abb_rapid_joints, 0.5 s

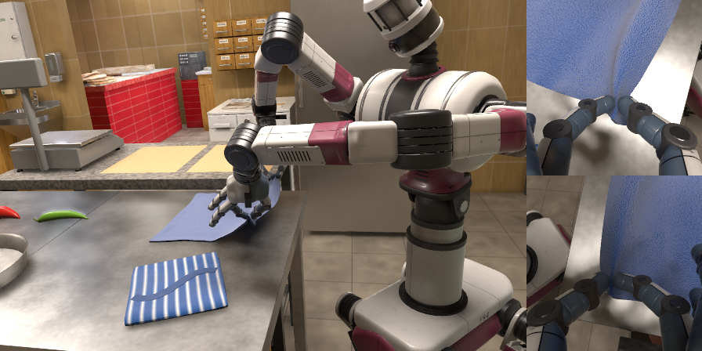R joints 143 -7 -65 140 -107 85 97, 356 -335 37, 27 52 -81, 84 -53 -6, 1, tips 0 -13 144, 23 77 145, 0 6 144, -23 82 143. L joints 111 5 80 68 129 67 -157, 569 -136 38, -23 -48 -85, -85 52 -6, 1, tips 0 12 146, 23 -89 140, 0 -7 147, -23 -85 141. Torso joints 151. Camera 1024 667 446, -50 -80 -32, -83 55 -8
T_ROB_R: MoveAbsJ [143.1,-7.5,-64.6,139.5,-106.8,85.3,96.8], vmax, fine, tool0;
T_ROB_R: g_MoveTo 0.8;
T_ROB_R: Set_thumb [0.0,-12.7,144.1];
T_ROB_R: Set_index [23.0,77.5,145.2];
T_ROB_R: Set_middle [0.0,5.9,143.6];
T_ROB_R: Set_ring [-23.0,82.2,142.8];
T_ROB_L: MoveAbsJ [111.1,4.8,80.3,67.9,128.9,67.3,-157.5], vmax, fine, tool0;
T_ROB_L: g_MoveTo 0.7;
T_ROB_L: Set_thumb [0.0,11.7,145.9];
T_ROB_L: Set_index [23.0,-89.1,139.9];
T_ROB_L: Set_middle [0.0,-6.7,147.2];
T_ROB_L: Set_ring [-23.0,-85.2,141.5];
Set_torso [151.3];

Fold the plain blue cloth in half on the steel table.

T_ROB_R: MoveAbsJ [150.9,-9.4,-70.7,138.6,-119.1,95.0,104.6], vmax, fine, tool0;
T_ROB_R: g_MoveTo 0.0;
T_ROB_R: Set_thumb [0.0,2.3,137.3];
T_ROB_R: Set_index [23.0,77.4,145.3];
T_ROB_R: Set_middle [0.0,-11.1,135.6];
T_ROB_R: Set_ring [-23.0,77.2,144.8];
T_ROB_L: MoveAbsJ [116.3,11.5,84.8,77.0,129.2,66.4,-154.4], vmax, fine, tool0;
T_ROB_L: g_MoveTo 0.0;
T_ROB_L: Set_thumb [0.0,-6.6,137.2];
T_ROB_L: Set_index [23.0,-82.8,142.7];
T_ROB_L: Set_middle [0.0,18.4,133.7];
T_ROB_L: Set_ring [-23.0,-77.7,145.2];
